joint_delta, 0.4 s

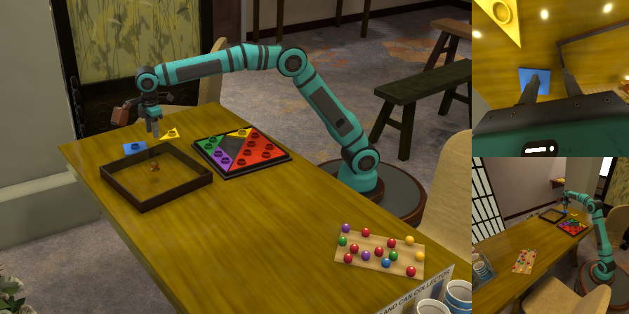R joints 27 32 67 0 81 -25, 868 -404 94, -1 0 -100, 2 100 0, 45. Base. Camera 1700 1205 1041, -53 -68 -51, -79 61 0

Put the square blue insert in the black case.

R518583397498514507500 B500500500
